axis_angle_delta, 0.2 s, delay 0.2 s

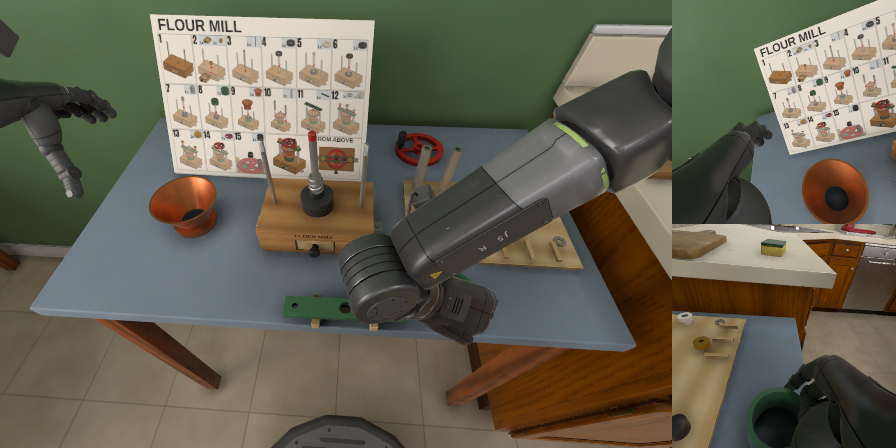R 359 -157 838, 47 -17 -87, -34 -94 -1, 44, tips 15 6 124, 15 87 125, 6 44 67, -10 40 59, -21 40 54. L 459 358 1003, 6 -25 -97, -97 -26 0, 96, tips 15 36 107, 21 -130 107, 4 -130 108, -13 -130 105, -31 -125 83. Base. Head 4 45. Camera 133 7 1290, 61 4 -79, 6 -100 -1

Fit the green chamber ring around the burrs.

right position: 0.7 1.3 3.8; rotation: -0.01 0.03 1.00 3.3; gripper: 3.0; thumb: 0.1 2.2 -0.2; index: 0.2 -2.2 -0.2; middle: 0.0 0.0 -0.3; ring: 0.0 0.1 -0.2; little: 0.0 0.1 -0.2
left position: 0.0 0.0 0.0; thumb: 0.0 0.0 0.1; index: 0.0 0.0 0.0; middle: 0.0 0.0 0.0; ring: 0.0 0.0 0.0; little: 0.0 0.0 0.1
base: 0.0 0.0 0.0
